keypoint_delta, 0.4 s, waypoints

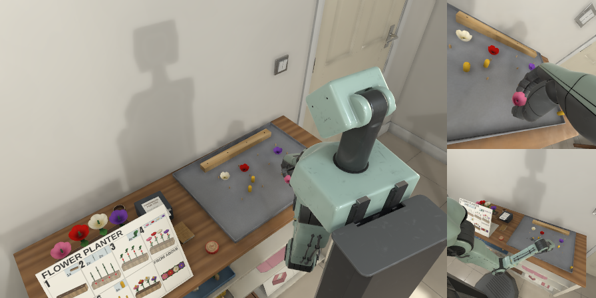R 273 1141 1061, 1 100 0, -18 1 98, 36, tips 20 28 149, 31 83 150, 8 83 149, -13 49 76. Base. Camera 1215, -1 67 74, 100 1 0

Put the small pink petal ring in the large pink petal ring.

R410480480499500504501500496t500502500i500499499m500499500r500500501 B500500499
